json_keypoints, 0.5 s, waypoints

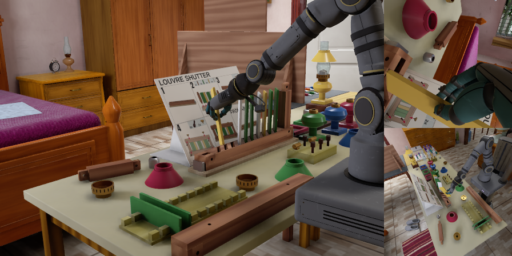R 550 -23 176, 53 -53 -67, 65 75 -8, 3, tips 13 31 104, 20 46 105, 5 46 105. Base. Camera -262 1008 479, 64 -72 -25, -75 -66 -3
{"arm": {"points": [487.2, 40.1, 255.9, 542.8, -32.0, 176.9, 557.7, -14.9, 175.1], "thumb": [12.7, 30.7, 104.2], "index": [20.4, 45.7, 105.4], "middle": [5.4, 46.2, 105.3]}, "base": [0.0, 0.0, 0.000]}

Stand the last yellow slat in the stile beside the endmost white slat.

{"arm": {"points": [478.1, -23.2, 216.0, 543.5, -110.6, 165.2, 558.5, -97.3, 165.7], "thumb": [13.5, 41.0, 100.6], "index": [19.0, 40.8, 104.1], "middle": [5.4, 41.4, 102.6]}, "base": [-0.1, 0.0, 0.000]}
